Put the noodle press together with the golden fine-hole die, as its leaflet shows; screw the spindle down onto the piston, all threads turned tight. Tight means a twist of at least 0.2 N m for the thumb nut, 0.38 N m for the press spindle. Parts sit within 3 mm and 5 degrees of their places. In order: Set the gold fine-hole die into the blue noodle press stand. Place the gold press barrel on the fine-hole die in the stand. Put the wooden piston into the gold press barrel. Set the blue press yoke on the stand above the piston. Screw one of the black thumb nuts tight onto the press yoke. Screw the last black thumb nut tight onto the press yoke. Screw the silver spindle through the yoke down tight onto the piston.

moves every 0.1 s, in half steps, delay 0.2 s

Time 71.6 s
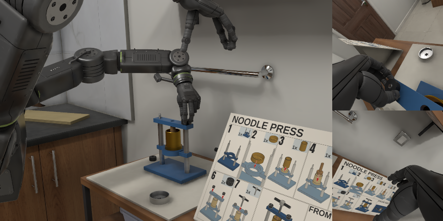C513 R520516462500600500595500530081t513490603i518589604m503590605r489590602l476588586e456489393 L512579559500600500472500596018t516477604i521445605m505446605r492464547l482465543e435534571

hold
hold
L497498497500496500500t495480492i498511496m500509496
L497498497500492500500t496492498i499504499m500503499
L496498499500486500500t500501500i500499500m500499500
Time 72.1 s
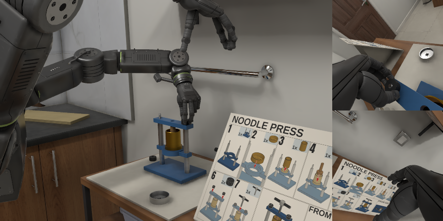C513 R520516462500600500595500530081t513490603i518589604m503590605r489590602l476588586e456489393 L512579559500600500471500596018t515477604i521445605m505446605r492464547l482465543e435533571

L496494499500486500500t500501500i500499500m500498500
L496476501500488500500t500501500i500498500m500498500
L496456507500488500500t499502500i500498500m500498500
L493446529501478498500t499505500i500495500m500495500r500500501l500500501
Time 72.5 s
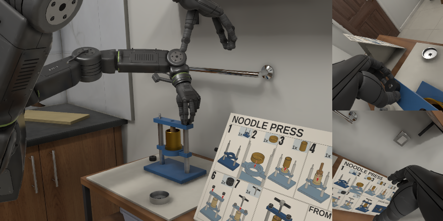C513 R520516462500600500595500530081t513490603i518589604m503590605r489590602l476588586e456489393 L512579559500600500464500593022t516479604i521443605m504444605r492464547l482465543e433533572

L488456557501464498500t498510500i500490500m501489500r500501504l500501502
L482484582501450498500t498510500i499490500m501488500r500501503l501502503
L477514600501440498500t498507500r500502505l500501504
L470542606500436500500r500500503
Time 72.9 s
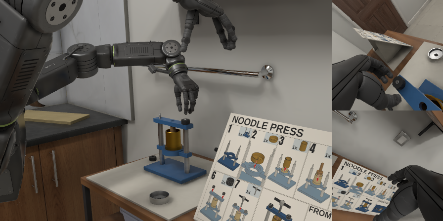C513 R520516462500600500595500530081t513490603i518589604m503590605r489590602l476588586e456489394 L510571567501600500447500585040t514487605i521434606m505434606r492465550l482466545e427530575

L465562604500438500500m500499500r500499503l500500502e435540546
L457580595500438500500r500500502l500500501
L450588585500440500500l500500501
L441594573500438500500l500500501
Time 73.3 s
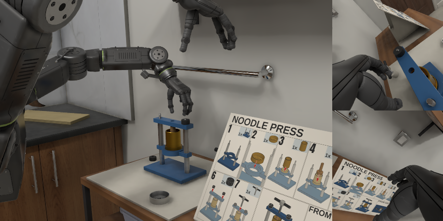C513 R520516462500600500595500530081t513490603i518589604m503590605r489590602l476588586e456489394 L506579583501600500422500563047t513490604i520431605m505431605r492465553l482467548e419532582

L436596561499438502500r500501502l501500502
L431596551499438502500r500500501e423536526
L430596543500438500500r500500501e422542521
L428596536500438500500e427542517
